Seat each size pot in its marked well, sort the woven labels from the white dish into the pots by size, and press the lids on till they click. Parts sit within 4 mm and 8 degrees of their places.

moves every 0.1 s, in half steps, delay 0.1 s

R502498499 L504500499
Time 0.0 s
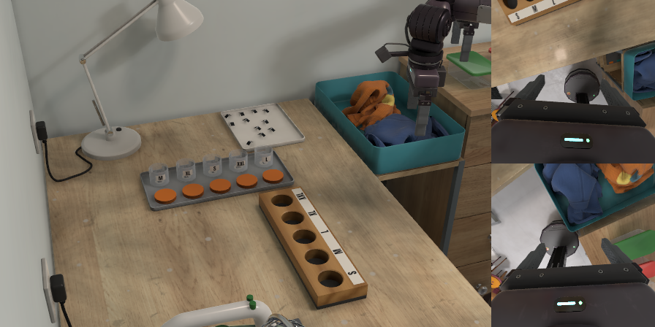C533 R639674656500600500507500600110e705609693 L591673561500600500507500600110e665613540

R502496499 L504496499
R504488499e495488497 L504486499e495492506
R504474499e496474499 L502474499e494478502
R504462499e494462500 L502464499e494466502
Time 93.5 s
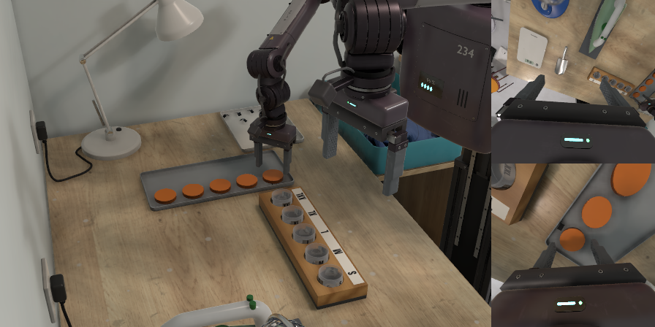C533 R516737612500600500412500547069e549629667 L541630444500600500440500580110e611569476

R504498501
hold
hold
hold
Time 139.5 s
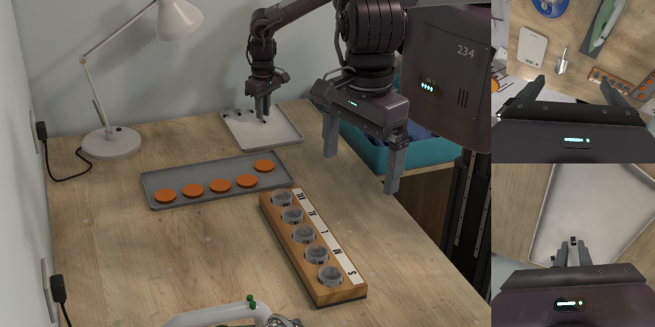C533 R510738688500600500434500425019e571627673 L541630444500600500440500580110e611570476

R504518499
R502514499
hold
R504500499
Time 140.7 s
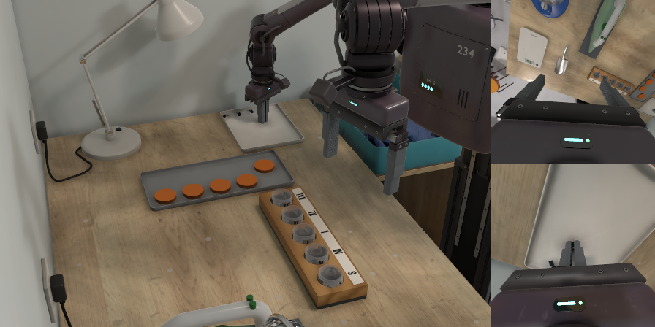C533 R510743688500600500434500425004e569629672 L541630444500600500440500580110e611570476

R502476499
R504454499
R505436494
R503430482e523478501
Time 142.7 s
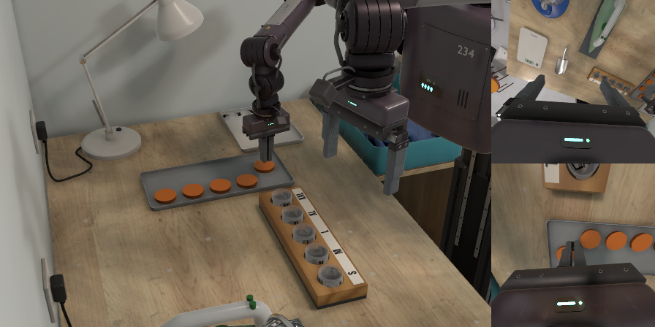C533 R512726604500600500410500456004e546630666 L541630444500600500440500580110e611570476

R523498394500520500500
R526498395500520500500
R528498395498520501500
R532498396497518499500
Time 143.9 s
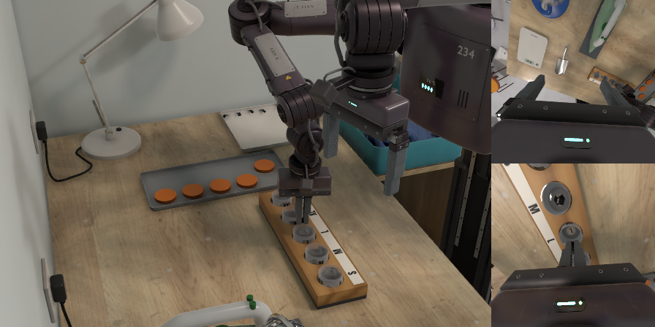C533 R531727541500600500400500494004e503632605 L541630444500600500440500580110e611569476

R504504492
hold
hold
R503498501
hold
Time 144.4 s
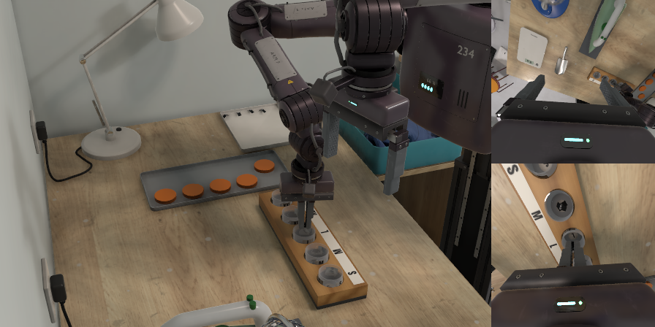C533 R532727539500600500400500494004e503633601 L541630444500600500440500580110e611569476

hold
hold
R501498502
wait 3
R503514501
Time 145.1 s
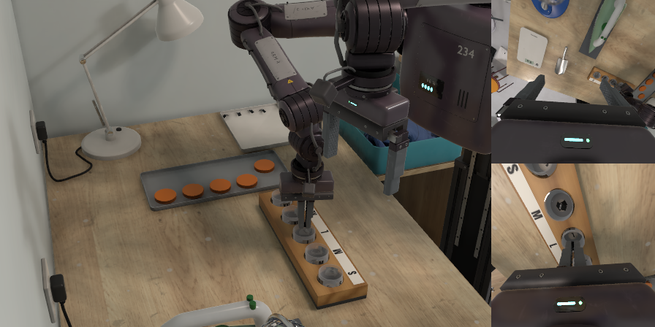C533 R531727539500600500400500494004e503632602 L541630444500600500440500580110e611569476

R503528501
R501534502
R500532500500500500500
R503524501
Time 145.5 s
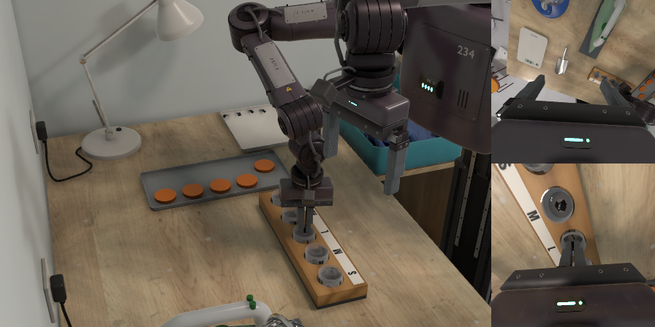C533 R531732539500600500400500494004e503635601 L541630444500600500440500580110e611569476

R502514499500500500510
R502506499
R503502501
hold
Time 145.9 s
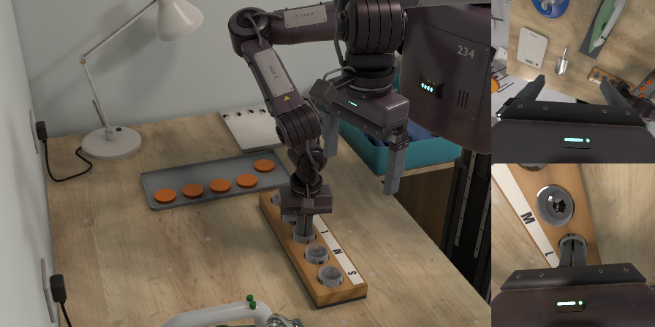C533 R531736539500600500400500494004e504637600 L541630444500600500440500580110e611569476

hold
hold
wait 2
R500478500
R501458502
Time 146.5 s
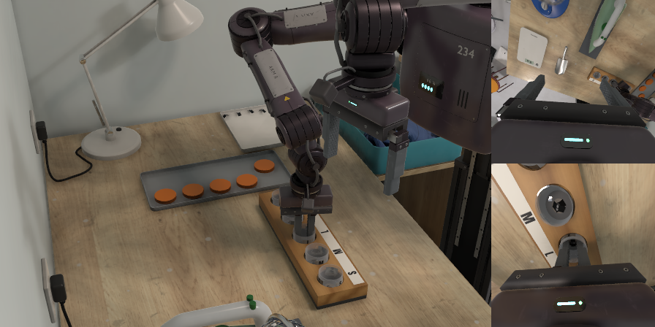C533 R531737539500600500400500494014e504637600 L541630444500600500440500580110e611569476

R501450504e497472509
R499454511500502500500e498474515
R487470533500510500500e503484541
R475486560500518500505e510490570
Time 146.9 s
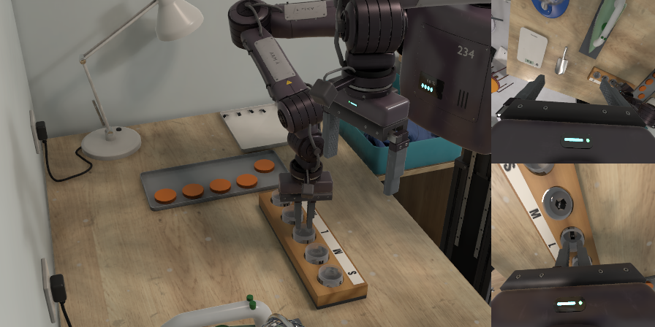C533 R531727540500600500400500495014e503632603 L541630444500600500440500580110e611569476

R465494582500526500500e518492597
R462496594500532500500e530494608
R464498599500536500500e542496613
R467500601500536500500
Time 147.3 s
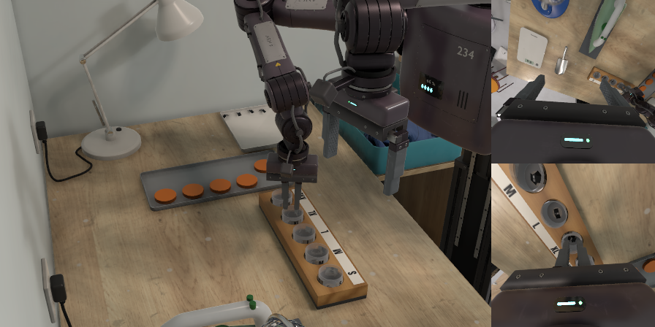C533 R524725557500600500401500514014e508630624 L541630444500600500440500580110e611569476

R469500600500536500500
R471498601503536501500
R476498602503538501500
R480500603500538500500
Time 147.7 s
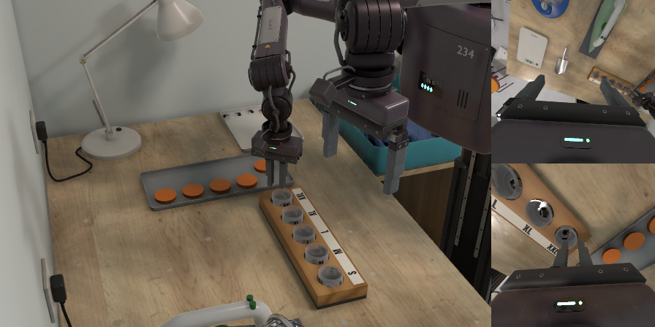C533 R516725579500600500408500540019e522630648 L541630444500600500440500580110e611569476

R483500604500536500500
R487498605500536500500
R491498605501536502500e593500548
R493498605501536502500e588504539
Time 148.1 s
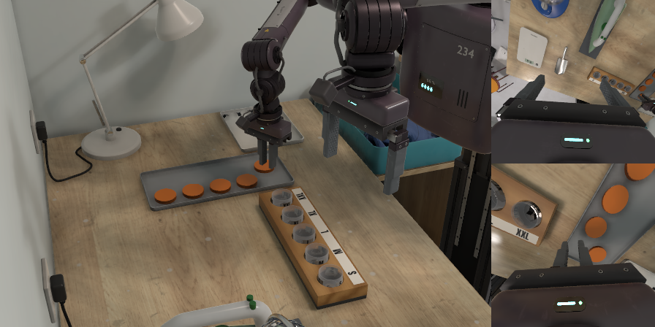C533 R512725602501600499423501564019e542629664 L541630444500600500440500580110e611570476

R497498604502536499500
R502498604502536499500e567484521
R502498606500536500500e563478514
R500498607501538502500e560484510
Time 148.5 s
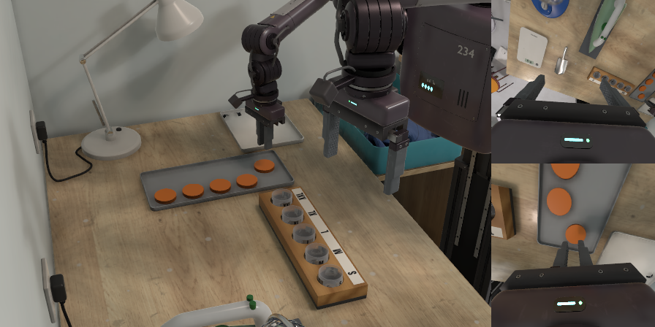C533 R511725625500600500444500583019e561628671 L541630444500600500440500580110e611569476

R502498604501536502500e552494507
R502498604500536500500
R502500606502536499500
R503500604502536499500
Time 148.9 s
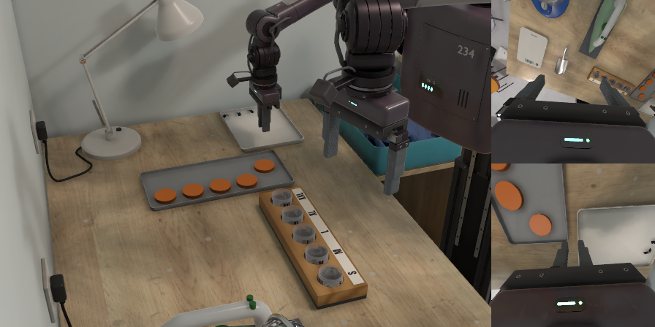C533 R511725649500600499469501595019e574626673 L541630444500600500440500580110e611570476

R503498604500536500500e517502501
R502498606501536502500e508506499
R502498604501536502500e500504500
R502498604500538500500e490504501
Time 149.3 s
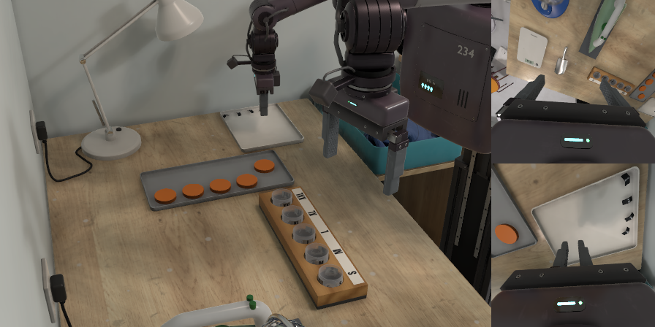C533 R511725672500600500496500600019e578625673 L541630444500600500440500580110e611570476

R502498604500538500500e479504500
R503502602502536499500e470508499
R502516587502536499500
R503532568503534501500
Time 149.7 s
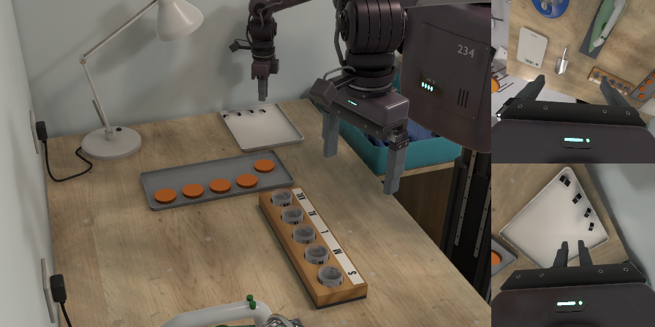C533 R511726695500600499525500597019e574626673 L541630444500600500440500580110e611570476

R502544539503528501500
R502550514500522500500
R502538499500512500500
R501520497
